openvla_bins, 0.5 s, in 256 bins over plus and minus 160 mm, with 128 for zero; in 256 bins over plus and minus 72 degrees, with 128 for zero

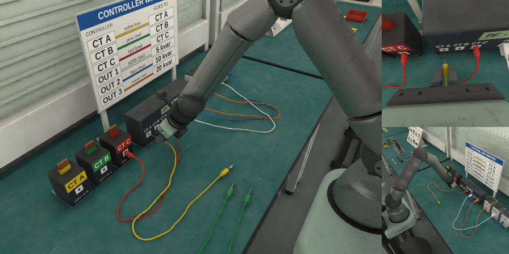R -96 37 959, -44 47 76, 57 -51 65, 13. Base. Camera 684, 0 -78 -62

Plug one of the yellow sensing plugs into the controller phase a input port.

119 125 132 129 128 128 0 128 128 128
